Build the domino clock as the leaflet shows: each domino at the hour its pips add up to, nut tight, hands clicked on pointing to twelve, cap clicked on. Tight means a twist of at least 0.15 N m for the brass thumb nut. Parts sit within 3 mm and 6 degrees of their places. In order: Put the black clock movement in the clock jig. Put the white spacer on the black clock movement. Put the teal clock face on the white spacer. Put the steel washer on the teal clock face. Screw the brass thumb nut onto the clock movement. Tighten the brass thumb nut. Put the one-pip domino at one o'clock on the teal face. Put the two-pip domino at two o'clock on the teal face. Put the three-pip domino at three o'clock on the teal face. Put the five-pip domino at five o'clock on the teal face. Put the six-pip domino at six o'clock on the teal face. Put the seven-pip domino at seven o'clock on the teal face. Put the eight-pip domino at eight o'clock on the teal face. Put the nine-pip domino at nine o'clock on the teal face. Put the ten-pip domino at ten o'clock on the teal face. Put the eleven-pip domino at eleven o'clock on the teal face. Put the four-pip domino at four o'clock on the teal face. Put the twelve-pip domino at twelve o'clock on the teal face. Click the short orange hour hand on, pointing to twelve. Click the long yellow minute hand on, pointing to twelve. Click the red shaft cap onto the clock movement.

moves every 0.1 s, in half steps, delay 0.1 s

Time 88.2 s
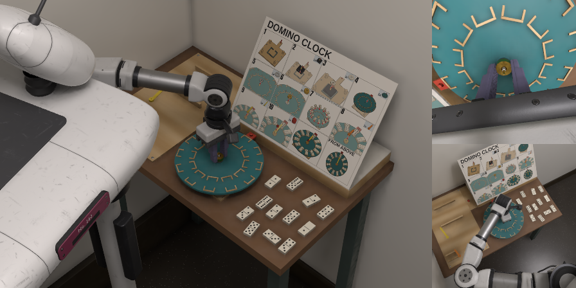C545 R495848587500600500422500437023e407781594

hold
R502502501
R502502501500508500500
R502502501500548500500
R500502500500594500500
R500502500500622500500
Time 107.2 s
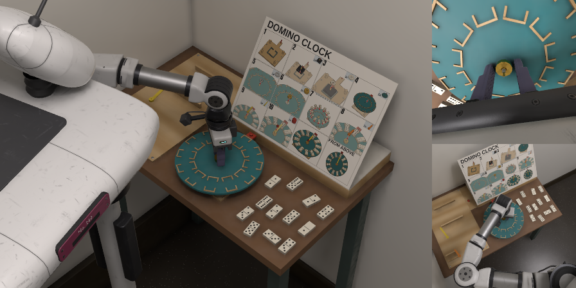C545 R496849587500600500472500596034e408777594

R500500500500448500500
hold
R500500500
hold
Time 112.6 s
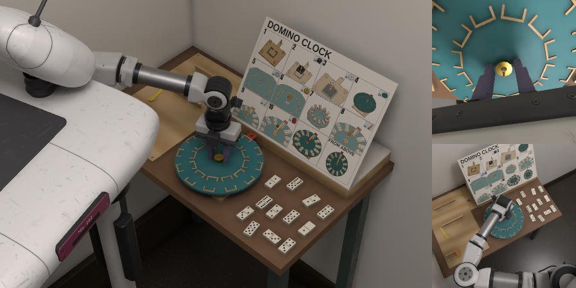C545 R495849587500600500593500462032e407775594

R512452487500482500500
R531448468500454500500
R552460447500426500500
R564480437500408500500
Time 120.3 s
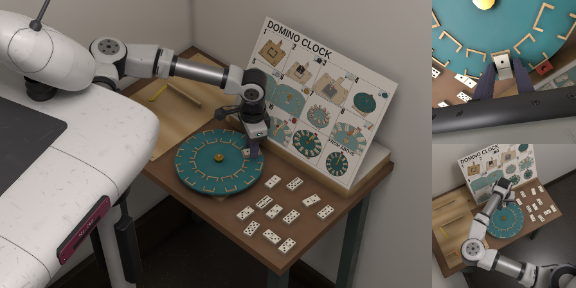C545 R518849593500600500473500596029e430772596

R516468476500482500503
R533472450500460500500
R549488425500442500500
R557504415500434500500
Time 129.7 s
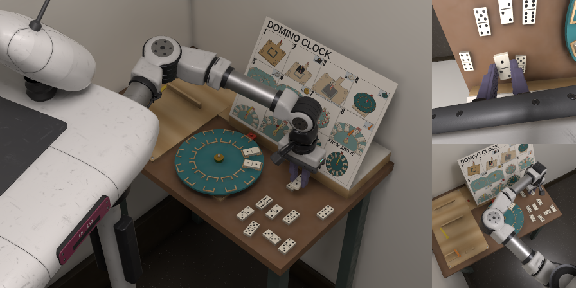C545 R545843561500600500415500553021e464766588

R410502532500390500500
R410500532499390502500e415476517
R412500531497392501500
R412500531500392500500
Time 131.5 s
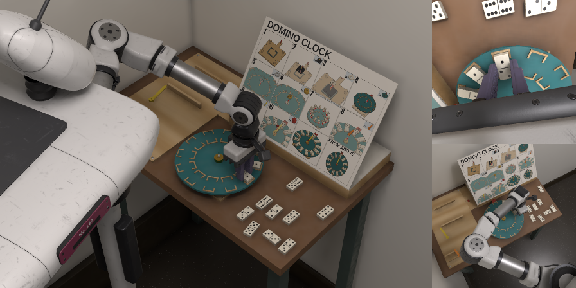C545 R512848571500600500431500428021e432757593

R500506500
hold
hold
R500500500
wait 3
R500500500500500500510
R500500500500500500508
hold
hold
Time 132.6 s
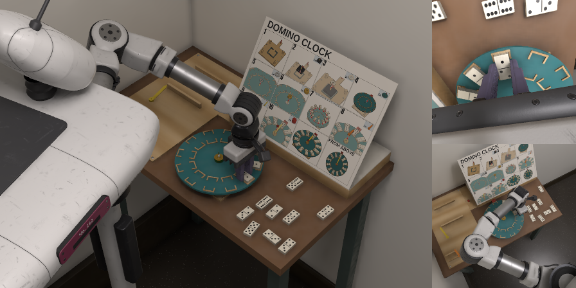C545 R512849571500600500431500428021e432757593

hold
hold
R501494498500504500500
R500478494500512500500
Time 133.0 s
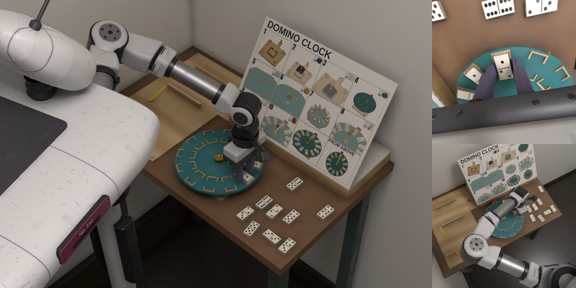C545 R512849571500600500431500428029e432757593

R499468483500532500503
R498476466500564500500
R501488452500590500500
R501498444500602500500
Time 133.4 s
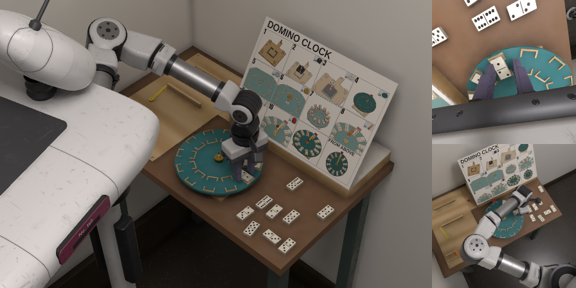C545 R512844566500600500412500453032e431755593

R501500444500604500500
R499500443500606500500
R499502445500606500500
R499506445500604500500
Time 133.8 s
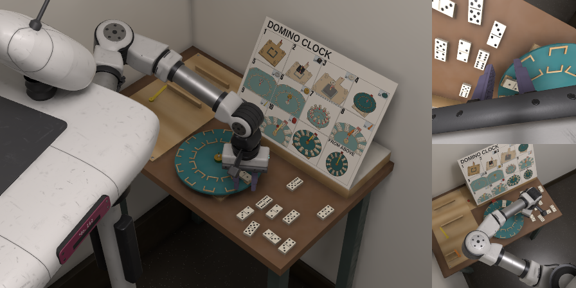C545 R512844555500600500403500523032e435757593

R499516451500590500500
R500532466500560500500
R501538484500530500500
R500526494
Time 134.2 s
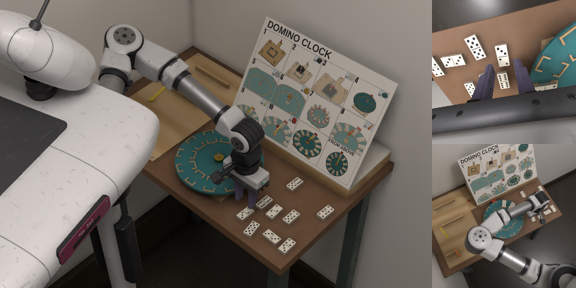C545 R512848547500600500428500570032e441760593

R501508498500502500500
R500500500500500500500
hold
hold
R499510502
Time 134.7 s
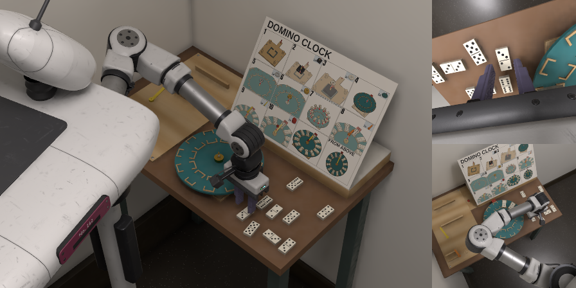C545 R512850546500600500430500572032e442762593

R499524502
R500534500
R500534500500502500500
R500524500
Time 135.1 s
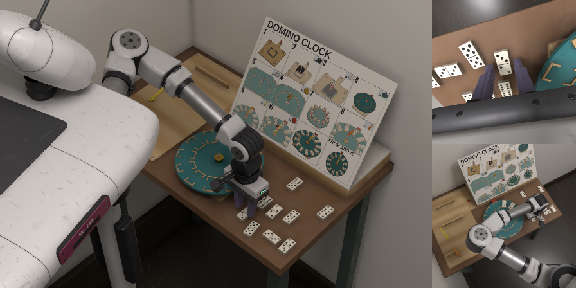C545 R512855546500600500430500571032e443764594

R500514500500500500468
hold
hold
hold
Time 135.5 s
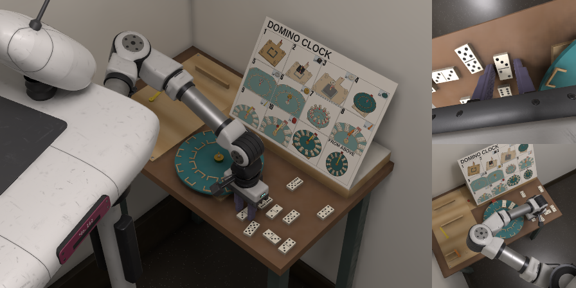C545 R512858546500600500430500572032e444766594

hold
hold
R500498500
R500482500
R500460500500502500500
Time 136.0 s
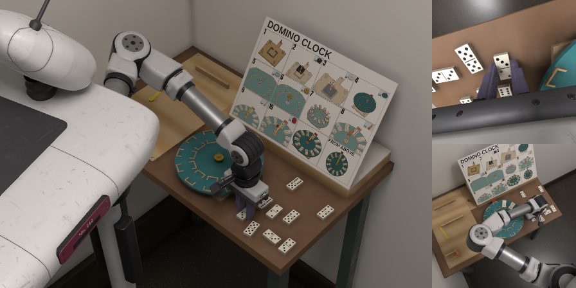C545 R512858546500600500430500572021e444766594

R492436506500522500500
R486424512500548500500
R477442520500576500500
R471474524499594502500
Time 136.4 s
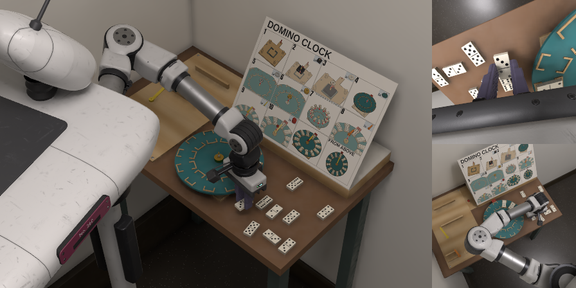C545 R511846548501600500442500581021e439760593

R468496528499604502500
R468502528499608502500
R468500528500608500500
R468500528500608500500
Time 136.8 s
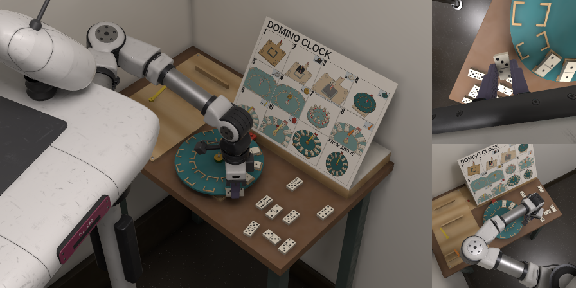C545 R505843552500600500507500600021e429759594

R470500528500608500500
R470502528500608500500e454516500
R469500526499608502500e454514500
R468500528501606503500
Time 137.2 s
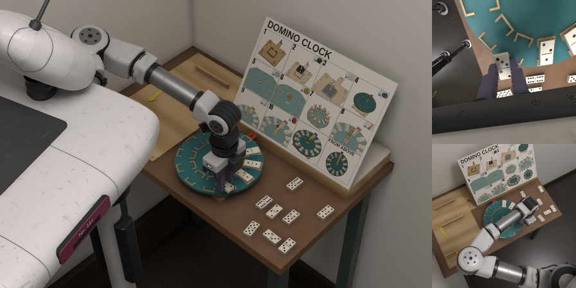C545 R499843558501600500573500568021e420762594

R468500528502606501500
R469502526500604500500
R477510520500584500500
R485522514500556500500
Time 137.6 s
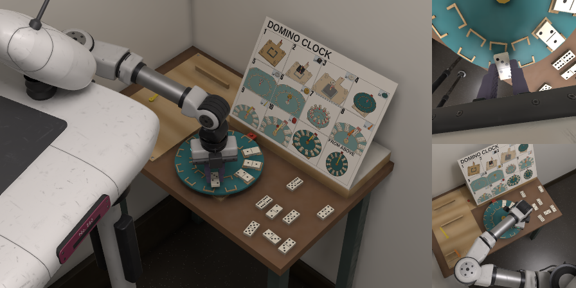C545 R492843563500600500600500502021e410763593

R494520506500528500500
R497510503
hold
hold
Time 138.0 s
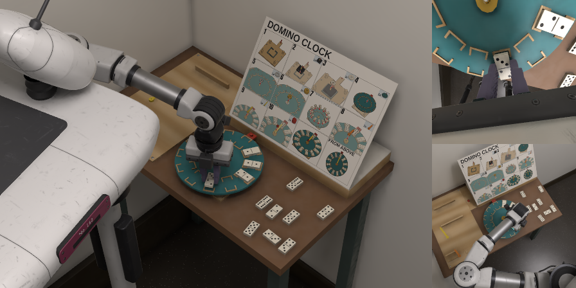C545 R490846565500600500597500476021e408765593

hold
R501502498
R501504496
R501508496
R501510498
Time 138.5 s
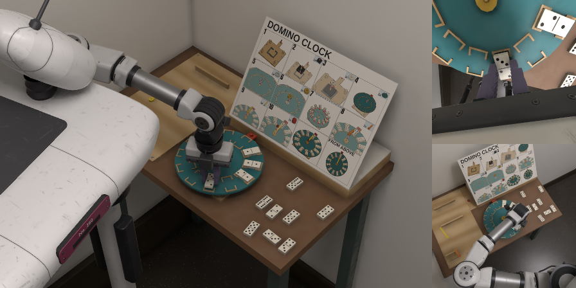C545 R490847565500600500597500476021e408765593

R500512500
R500512500
R500510500
R500500500
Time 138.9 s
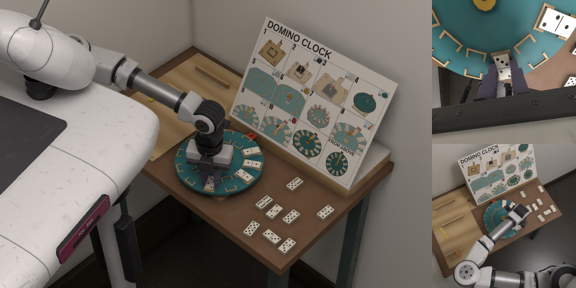C545 R490849565500600500597500476021e408767593

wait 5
R500500500500500500510
R500500500500500500508
hold
hold
hold
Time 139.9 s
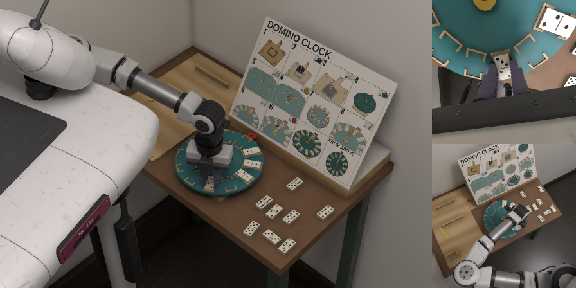C545 R490849565500600500597500476022e408767593

hold
hold
R501488498
R504470495500496500503
R521458479500484500500
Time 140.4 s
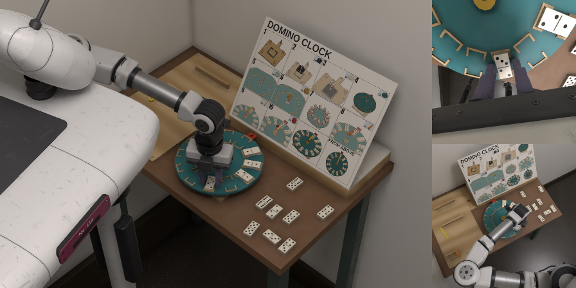C545 R490847564500600500597500476029e408766593

R544458455500466500500
R565470435500452500500
R574486425500444500500
R577498422500440500500
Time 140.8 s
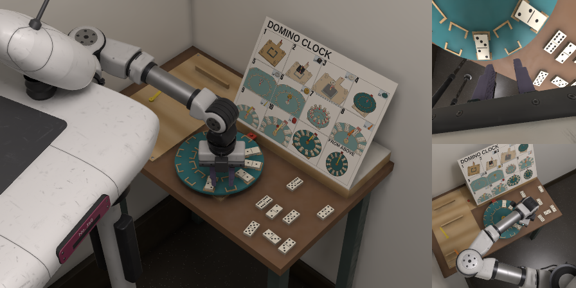C545 R500840555500600500600500501032e419762594

R577500422500440500500
R577500422500440500500
R577500422498440499500
R574512427499442497500
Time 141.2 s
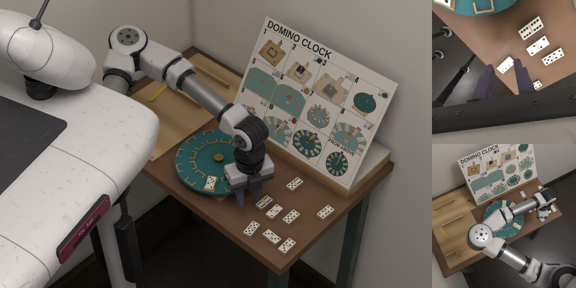C545 R516840540499600501591500542032e444761593

R567530433501448498500
R549544451500462500500
R526550471500478500500
R509538492
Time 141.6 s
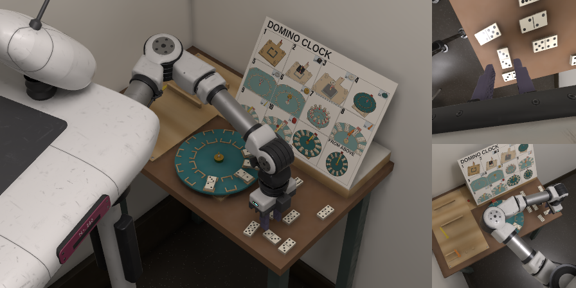C545 R528846528499600500573500568032e464763587

R501518498
hold
hold
hold
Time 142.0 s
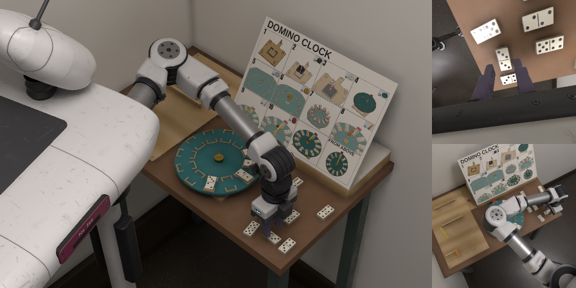C545 R528850527500600500572500569032e467766587

R499514502
R500528500
R500536500
R502532501
R500522500
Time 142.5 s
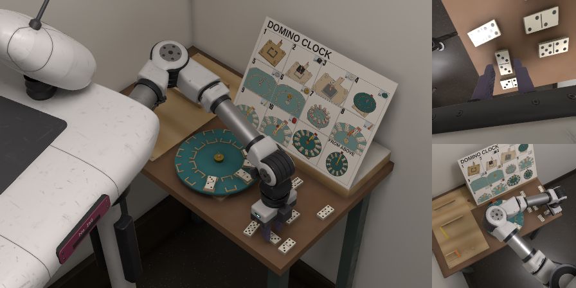C545 R528854527500600500572500569032e468768587

R500512500498500499468
hold
hold
hold
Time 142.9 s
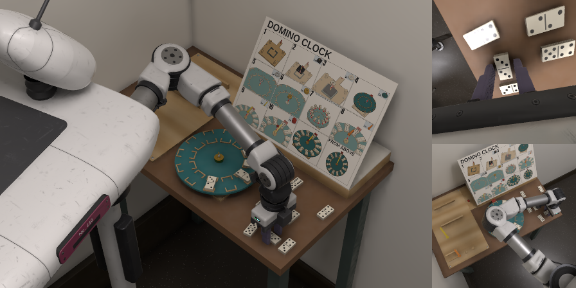C545 R529858527500600500572500569032e468770587

hold
hold
R500498500
R500480500
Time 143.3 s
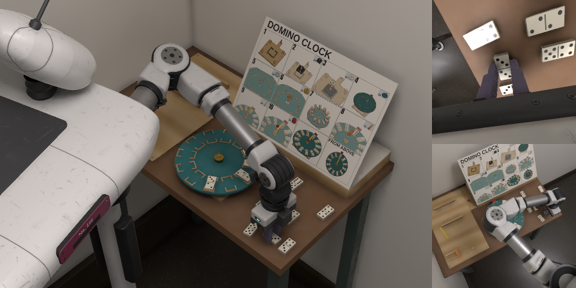C545 R529858527500600500572500569021e468770587

R497456501500504500500
R485432514500514500500
R467424529500528500500
R444446551500550500500
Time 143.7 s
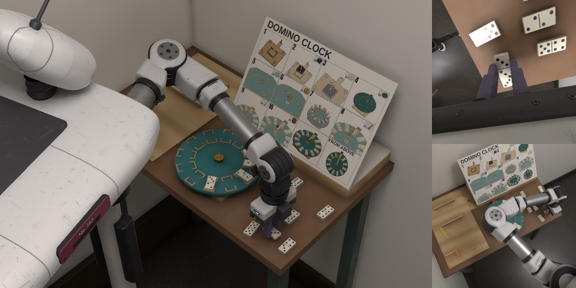C545 R528850528500600500575500566021e465766588

R428476567500566500500
R419496577502576501500
R416500578502578501500
R414502578501578503500
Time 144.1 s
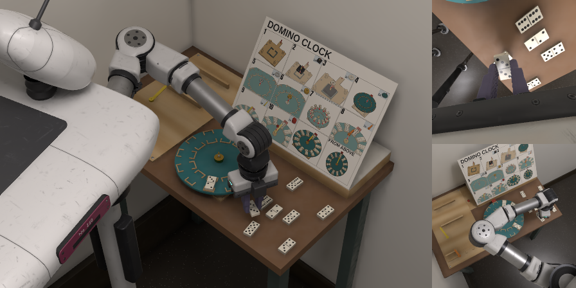C545 R514843540501600500595499531021e445761593

R414502578499576502500
R417500576499576502500
R417500576500578500500
R417500576502578501500
